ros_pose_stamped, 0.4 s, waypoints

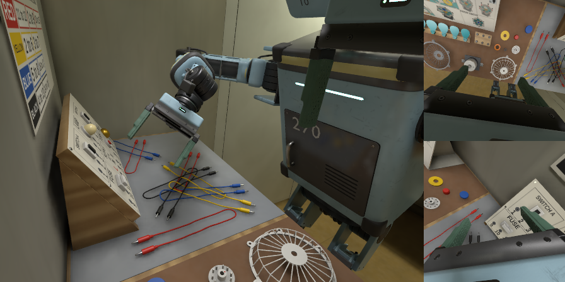R 499 -132 210, 69 38 -61, 72 -46 52, 110. L 398 220 370, 0 0 -100, 0 -100 0, 110. Base. Camera 621 319 441, -47 -79 -41, -87 48 7
right_pose: {position: {x: 0.4988, y: -0.1318, z: 0.2101}, orientation: {x: 0.735, y: 0.516, z: 0.437, w: 0.049}}
right_gripper: {position: 0.1100}
left_pose: {position: {x: 0.3979, y: 0.2198, z: 0.3696}, orientation: {x: 1.000, y: 0.001, z: 0.000, w: 0.001}}
left_gripper: {position: 0.1100}
base: {forward: 0.0000, left: 0.0000, turn_left: 0.000}

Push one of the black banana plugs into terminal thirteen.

right_pose: {position: {x: 0.4898, y: -0.1974, z: 0.1708}, orientation: {x: 0.877, y: 0.343, z: 0.335, w: -0.017}}
left_pose: {position: {x: 0.3981, y: 0.2198, z: 0.3693}, orientation: {x: 1.000, y: 0.001, z: 0.000, w: 0.000}}
base: {forward: 0.0000, left: -0.0001, turn_left: 0.000}
